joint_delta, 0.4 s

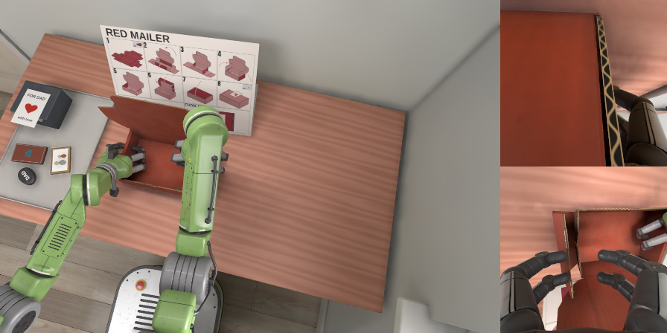R joints -1 9 33 76 123 159 30, 537 -143 127, 1 20 -98, 5 98 20, 40, tips 18 -29 131, 18 27 130, -18 27 130, -18 -29 131. L joints -17 -6 10 95 150 68 88, 572 87 19, 67 -3 -74, 5 100 0, 6, tips 18 13 129, 18 -9 125, -18 -8 126, -18 13 131. Torso joints 721. Base. Camera 289 -316 981, 29 4 -96, 15 -99 1

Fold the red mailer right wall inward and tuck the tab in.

R397508532427519406650503t500499500i500502500m500502500r500499500 L496506472513499474520494t500496498i500500500m500513489r500487494 T499 B500500500
